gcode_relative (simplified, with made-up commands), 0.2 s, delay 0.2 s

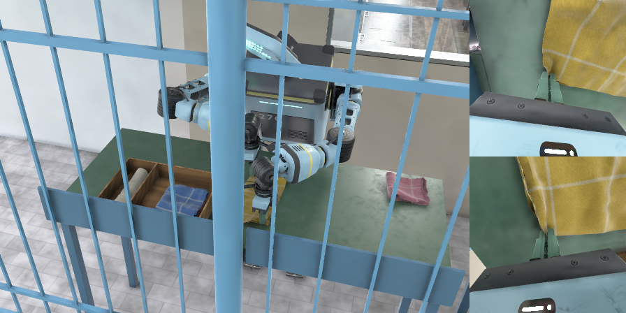R 393 -54 29, 0 8 -100, 100 0 0, 3. L 637 43 25, 0 0 -100, -100 7 0, 2. Base. Camera 1873 289 1170, -79 -22 -58, -27 96 0

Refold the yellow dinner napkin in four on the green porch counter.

T1 G91 G1 X0.0 Y0.0 Z0.0 A0.0 B0.0 C0.0 S0.0
T2 G91 G1 X1.6 Y3.2 Z-0.1 A0.0 B0.0 C0.0 S0.0
